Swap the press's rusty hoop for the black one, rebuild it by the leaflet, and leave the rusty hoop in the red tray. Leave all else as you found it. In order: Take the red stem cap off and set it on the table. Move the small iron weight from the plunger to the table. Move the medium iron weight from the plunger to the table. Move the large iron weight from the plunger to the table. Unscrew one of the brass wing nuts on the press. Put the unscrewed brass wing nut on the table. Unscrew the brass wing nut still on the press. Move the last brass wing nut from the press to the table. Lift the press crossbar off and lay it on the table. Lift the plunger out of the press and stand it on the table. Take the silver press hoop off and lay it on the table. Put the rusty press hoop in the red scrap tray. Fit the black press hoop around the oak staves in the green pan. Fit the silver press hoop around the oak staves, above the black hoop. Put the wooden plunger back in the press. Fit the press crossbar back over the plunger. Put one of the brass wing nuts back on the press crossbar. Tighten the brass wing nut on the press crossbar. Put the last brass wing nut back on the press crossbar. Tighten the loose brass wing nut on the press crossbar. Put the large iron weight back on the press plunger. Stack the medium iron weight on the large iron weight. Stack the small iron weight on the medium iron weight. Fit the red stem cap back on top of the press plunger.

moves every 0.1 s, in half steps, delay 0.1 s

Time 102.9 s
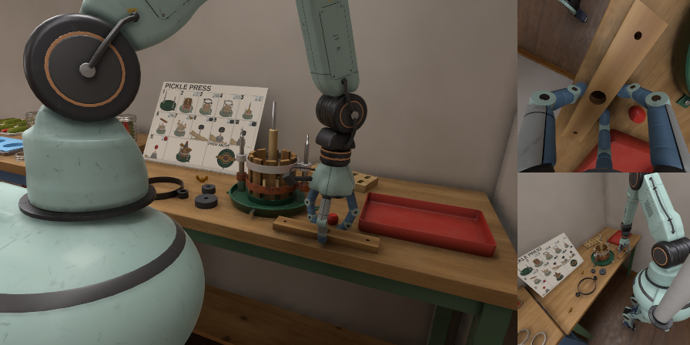C519 R538586412498600500540500592046t500464647i525515646m476515646e507445398

Rt500497500i503501500m497501500
Rt500495500i505502500m495502500
Rt500489500i514507501m485507501
Rt500488500m482508501
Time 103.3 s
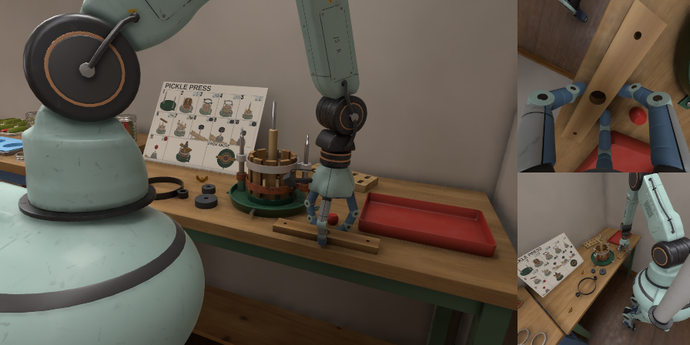C519 R538587412498600500540500592051t500462647i527517646m475517645e508445398

Rt500489500i509504501m482508501
Rt500499500i503501500m485506501
Rt500504500m488505501
Rt500506500
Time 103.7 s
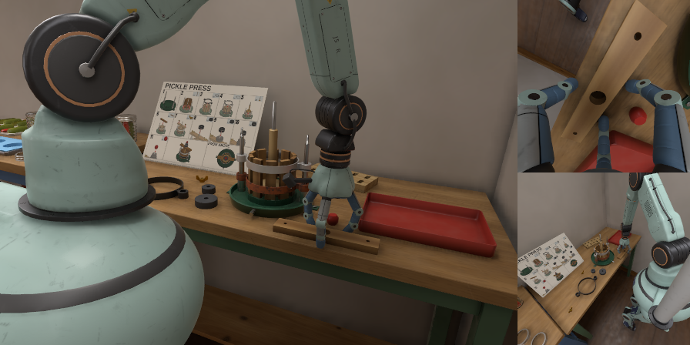C519 R538587412499600501540500592077t500450647i538522647m460523646e507445398

Rm494503501
Rm496502501
Rm498501501
Rm499501501
Rm500500501
Rm501500501
Rm502500501
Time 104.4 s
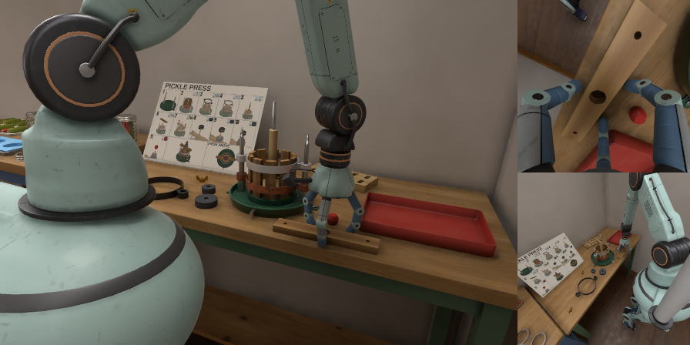C519 R538587412500600501540500592076t500456647i538522647m457524647e507445398

Rm502499501
R498500500m503499501
R498490502m504499500
R498474502t500506500i495497500m505498500
R500454500t500512500i490494500m511494499
R498438502500498500500t500512500i490494500m511494500
